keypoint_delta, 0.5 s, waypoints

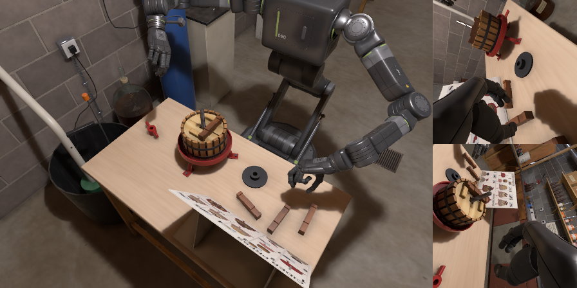R -235 627 861, -36 87 -35, 49 -14 -86, 28, tips 15 25 125, 23 68 125, 6 68 125, -10 40 66, -22 39 60. L 259 834 484, -28 88 -37, 86 6 -50, 36, tips 15 -21 124, 24 -72 125, 6 -73 125, -9 -40 66, -21 -39 60. Base. Camera 949, -2 78 63, 100 3 0

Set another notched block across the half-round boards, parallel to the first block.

R500500500503499497498500505t500500500i500500500m500500500r500500500l500500500 L541544453507496490502503500t500500500i500499500m500500500r500500500l500500500 B500500500
